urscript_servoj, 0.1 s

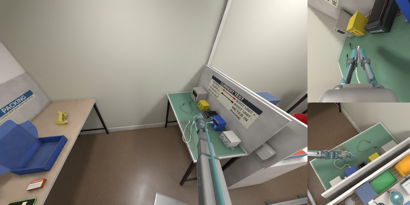R joints 4 71 122 115 24 2 33, 926 -62 78, 95 -8 -29, -29 -53 -80, 7. Torso joints 676. Base. Camera 37 195 877, 74 23 -63, 29 -96 0
servoj([0.0668, 1.2470, 0.122, 0.115, 0.4188, 0.0330, 0.5772])
rq_move(238)
set_torso([0.676])
set_base([0.000, 0.000, 0.0000])

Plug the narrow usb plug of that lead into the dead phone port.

servoj([0.0621, 1.2153, 0.129, 0.123, 0.2918, 0.1557, 0.8849])
rq_move(255)
set_base([0.000, 0.000, -0.0005])
